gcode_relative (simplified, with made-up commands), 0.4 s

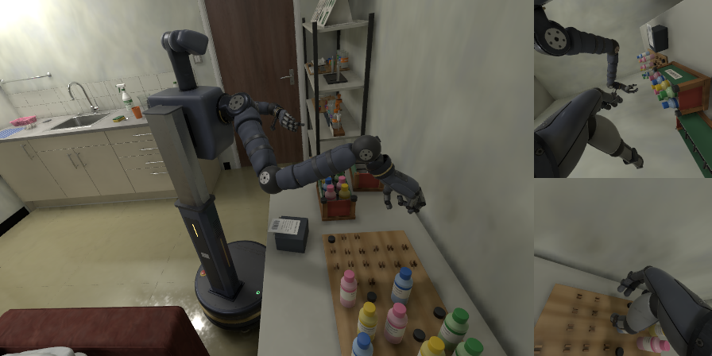R -92 -811 1047, 2 -1 -100, 6 -100 1, 39, tips 15 20 124, 24 74 125, 6 74 125, -10 40 66, -22 39 59. L 387 -332 1074, -4 -96 -28, 98 1 -18, 96, tips 15 12 123, 21 -106 124, 4 -106 125, -13 -107 122, -28 -104 102. Base. Camera -756 -765 1572, 73 42 -54, 42 -90 -13

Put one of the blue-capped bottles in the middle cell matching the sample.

T1 G91 G1 X-75.0 Y-18.0 Z-29.0 A0.6 B0.5 C-16.4 S39.4
